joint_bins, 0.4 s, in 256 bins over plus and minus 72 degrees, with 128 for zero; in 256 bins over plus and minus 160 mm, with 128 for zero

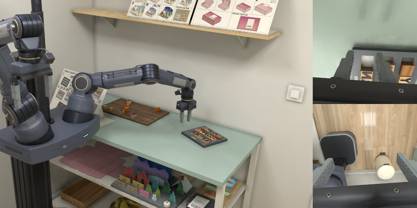R joints 12 6 3 65 -21 105 -15, 388 -402 500, 0 0 -100, 0 -100 0, 110. L joints 19 69 -76 58 60 70 79, 446 621 78, 0 0 -100, 47 88 0, 38. Torso joints 580. Base. Camera 1218 -1094 892, -46 81 -36, 86 51 5

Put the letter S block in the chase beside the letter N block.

128 128 128 129 128 127 128 255 139 118 129 148 130 121 93 88 129 128 128 128
